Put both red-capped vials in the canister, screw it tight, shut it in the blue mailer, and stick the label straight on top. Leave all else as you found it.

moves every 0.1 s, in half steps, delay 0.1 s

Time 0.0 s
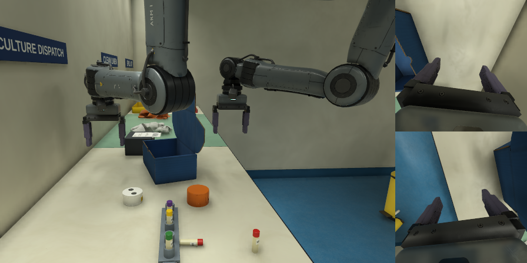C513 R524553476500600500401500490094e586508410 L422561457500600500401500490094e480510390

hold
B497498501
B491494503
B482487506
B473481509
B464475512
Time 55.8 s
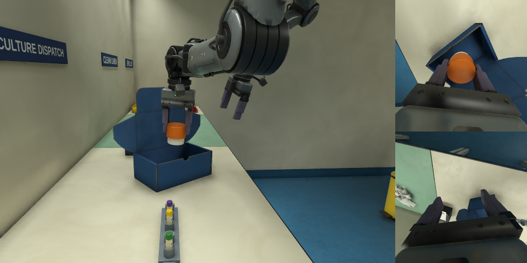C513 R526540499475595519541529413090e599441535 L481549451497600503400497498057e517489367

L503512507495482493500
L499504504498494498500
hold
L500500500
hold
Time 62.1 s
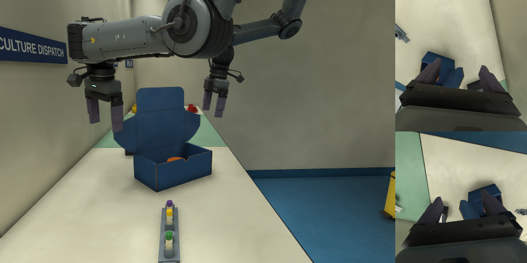C513 R509540499486599506543512411090e582454531 L432540432496599515418488556089e496483368

R491502496498496498500 L505504507500504498500
R480506494497492496500 L509506515498506498500
R467510490497486494500 L513508526493512497500
R458514484495480493500 L519514533491516496500
R450516483495478493500 L519516537493518493500
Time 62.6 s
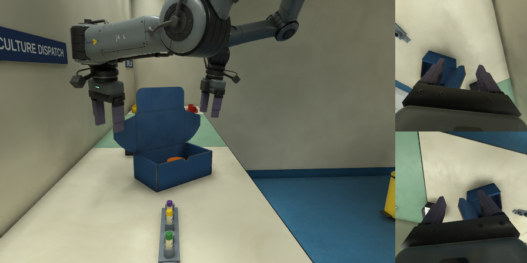C513 R504542497488599503551508414076e575457528 L435542436499599512422492562075e493481371

R454516484495480493500 L519514535493516495500
R465512486495484495500 L516510528495512497500
R480506492497490496460 L511508516497508496460
R491502496498496498460 L505504507498504498460
R498502498500500500460 L502500502500502500460
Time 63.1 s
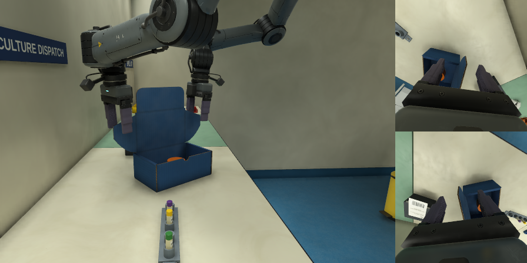C513 R494545493493600497563502422076e565461525 L439545443504600506429498571075e489478376

R500500500500500500500
R502500500500500500460 L500500498500500500460
R500500502500500500460 L500500500500500500460
R500500500500500500460 L500500500500500500460
hold
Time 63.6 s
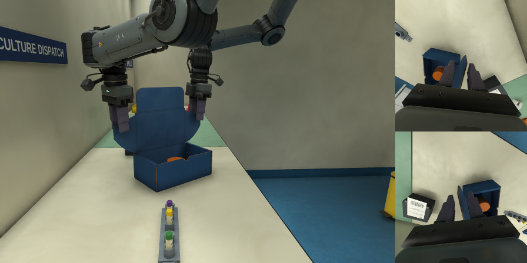C513 R494545494493600497563502422018e565461525 L439545443504600507430498571018e489478376

hold
hold
R500500500500502500500 L502500498500496500500
R500500498500508500500 L507500493500486500500
R499500494500516502500 L514502487500470500500
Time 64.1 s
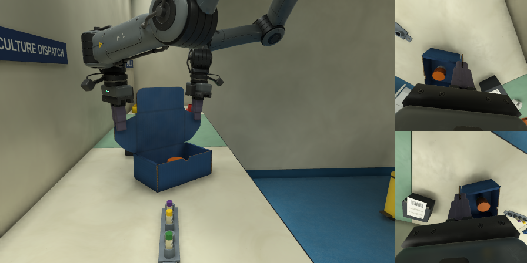C513 R494545493493600497562502421002e565461525 L439545443504600507428498569002e491479375

R498502488503530504500 L524502477502448502500
R495502485503540504500 L535502469505430503500
R494502479501546506500 L544504467504420501500
R492504479501548506500 L548504472504418501500
R490504478499548506500 L549504480506416501500
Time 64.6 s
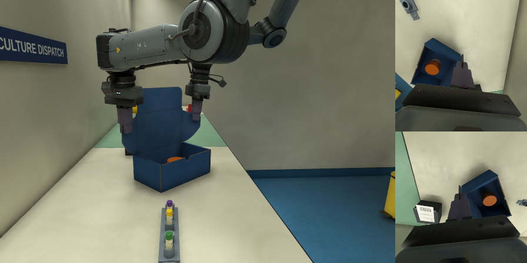C513 R493545490489599501533505406002e566464522 L447545436497599511402495517002e508488364

R487504476499548506500 L548504485506416501500
R485504476500548508500 L547506493506416501500
R483504477498548509500 L547506499508416500500
R481504475496548509500 L545504503508416500500
R483504475496546509500 L542506508508418500500
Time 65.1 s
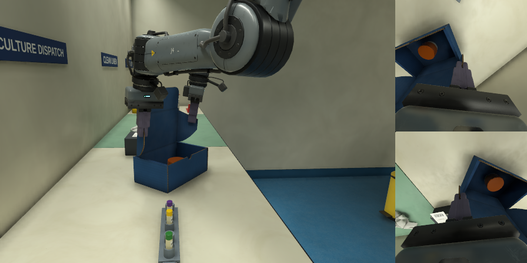C513 R490546484484599506487504401002e566470515 L460546433487599511419496441002e515490350

R484506479496542511500 L537508511511424504500
R486508480499534515500e517510493 L533508510512436508500
R497514482504522522500e536492515 L529514504515458515500
R508518486507510527500e542472539 L523518502515480524500
R514520489509504527500e532462547 L520520498513494524500
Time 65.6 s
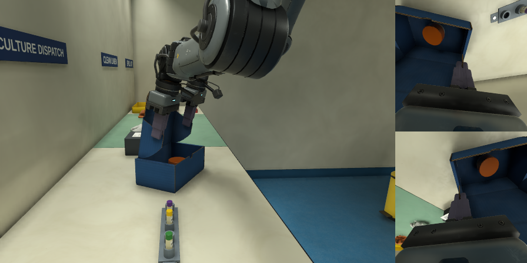C513 R487549478472595513457499410002e572470516 L468549435472595512464501407002e504488340

R515520491509500525500 L518518499511500524500
R513520491509498523500 L516518497509502523500
R513522491510498522500 L514520497511502524500
R513522493510498522500 L511520496511502524500
R511518496507498517500 L509516496508502519500e459484530
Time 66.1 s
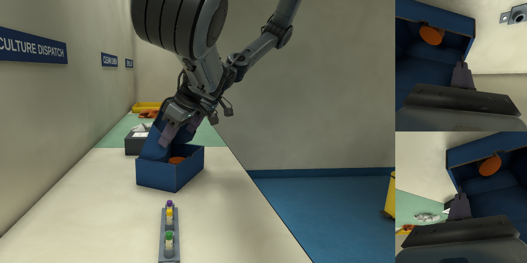C513 R490554477450584522456497410002e569463523 L472554433450584521466503406002e487481340

R508512498506500511500 L506512499505502513500
R504506499 L502506500503500507500
R502504500500500500500
hold
hold
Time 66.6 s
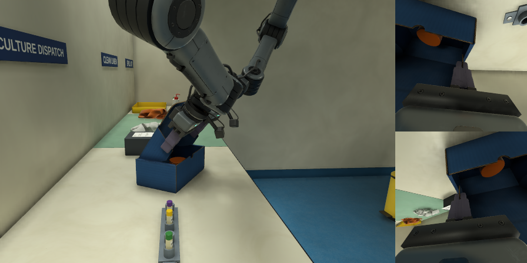C513 R492556476443578525457497410002e567465522 L473556433443579524465503406002e484480343

R500500500500500500500
hold
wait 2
R500500500500500500522
hold
hold
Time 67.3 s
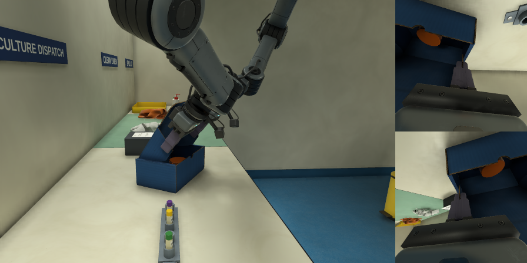C513 R492556476443578525457497410002e567464522 L473556433443579524465503406002e484480343

hold
hold
hold
hold
R507492497
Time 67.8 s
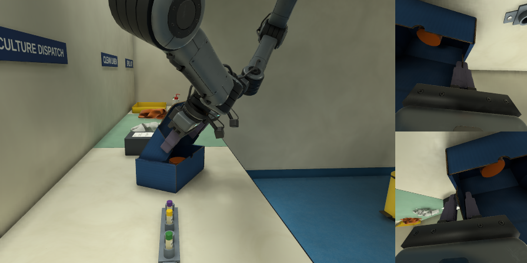C513 R492556476443578525457497410024e567464522 L473556433443579524465503406002e484480343

R517480495498500498520
R526468497491500498500
R533460502483502497500
R533468512471502496500
R527482521460502492500
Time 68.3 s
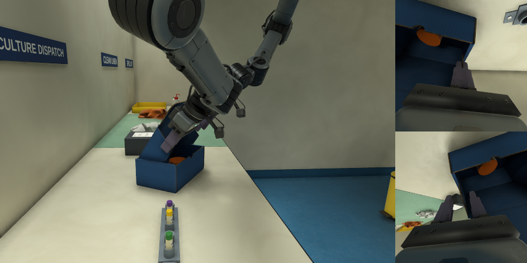C513 R498548476445582514456486411044e577457529 L473556433443579524465503406002e484480343

R523490526453504491500e545432542
R519490525441508489500
R515486524431510489500
R505480517426512494500
R495476507424514498500
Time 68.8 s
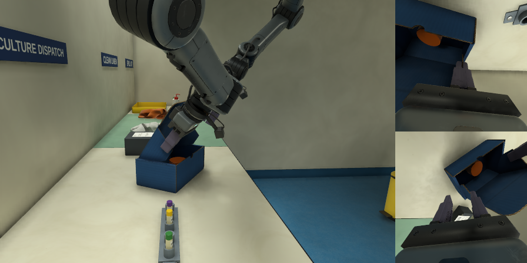C513 R503544482450582471448445435044e587441537 L473556433443579524465503406002e484480343

R490474500424514496500
R488472500424512495500
R488472500423510493500
R490472500424506488500
R492468500426500484500e465534488
